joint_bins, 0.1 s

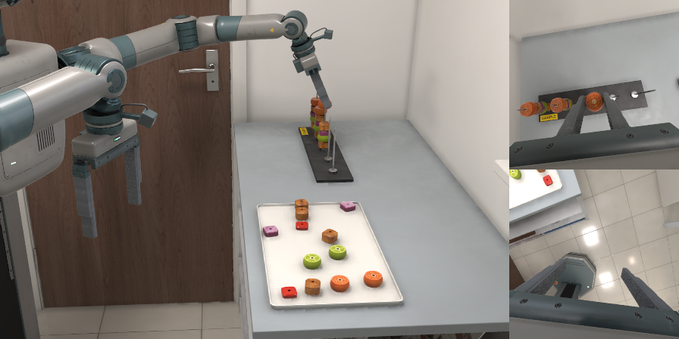R joints 107 44 -87 121 -72 96 -101, 486 -190 1075, 0 0 -100, 0 -100 0, 128. L joints 108 84 -101 75 -97 74 19, 566 796 1005, 36 18 -92, 46 -89 0, 41. Torso joints 673. Base. Camera 1161 -1058 1644, -37 83 -41, 91 41 0

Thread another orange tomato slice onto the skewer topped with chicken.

128 128 128 128 128 128 128 255 128 128 129 128 128 128 127 79 128 128 128 128
